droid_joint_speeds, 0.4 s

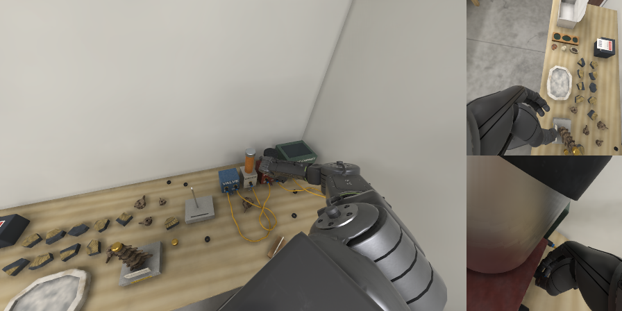R joints 27 60 -55 72 34 -78 137, 409 -564 891, 14 -6 -99, -40 -92 0, 7, tips 11 30 104, 18 51 106, 4 49 104, -9 36 47, -18 35 43. L joints 82 108 -73 134 95 -72 145, 366 361 1234, 53 -62 -57, 11 -62 78, 30, tips 12 -18 104, 20 -60 105, 5 -61 105, -8 -34 55, -18 -33 50. Torso joints 902. Base. Head -36 43. Camera 114 -49 1578, 59 -43 -68, -59 -80 0

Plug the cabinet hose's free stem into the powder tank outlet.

[0.05, -0.06, 0.00, -0.10, -0.02, 0.01, -0.05, 1.00, 0.000, 0.000, 0.000, 0.000, 0.000, 0.000, 0.000, 0.000, 0.000, 0.000, 0.000, 0.000, 0.000, 0.000, 0.000, 0.00, -0.01, 0.00, 0.00, 0.00, 0.00, 0.01, 0.63, 0.000, 0.000, 0.000, 0.000, 0.000, 0.000, 0.000, 0.000, 0.000, 0.000, 0.000, 0.000, 0.000, 0.000, 0.000, 0.000, 0.000, 0.000, -0.002, 0.00, 0.00]
